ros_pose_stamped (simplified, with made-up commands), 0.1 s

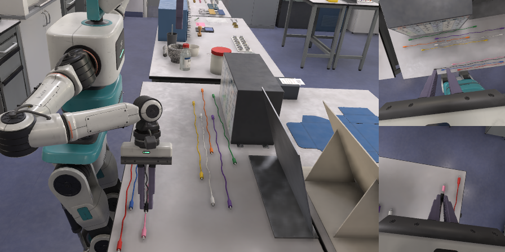R 268 -489 937, 1 -27 -96, -100 -2 0, 10. L 347 135 1268, 0 0 -100, 0 -100 0, 30. Base. Camera 323 -1235 1593, 6 87 -48, 100 -3 5
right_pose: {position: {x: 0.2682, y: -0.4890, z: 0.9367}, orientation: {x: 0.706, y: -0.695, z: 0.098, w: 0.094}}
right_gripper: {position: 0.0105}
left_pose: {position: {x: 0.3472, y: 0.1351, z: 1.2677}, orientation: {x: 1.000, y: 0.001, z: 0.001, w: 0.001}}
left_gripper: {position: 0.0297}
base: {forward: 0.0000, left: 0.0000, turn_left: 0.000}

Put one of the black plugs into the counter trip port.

right_pose: {position: {x: 0.3073, y: -0.5020, z: 0.9817}, orientation: {x: 0.706, y: -0.695, z: 0.097, w: 0.095}}
right_gripper: {position: 0.0000}
left_pose: {position: {x: 0.3477, y: 0.1349, z: 1.2676}, orientation: {x: 1.000, y: 0.001, z: 0.000, w: 0.001}}
base: {forward: -0.0001, left: 0.0000, turn_left: 0.000}
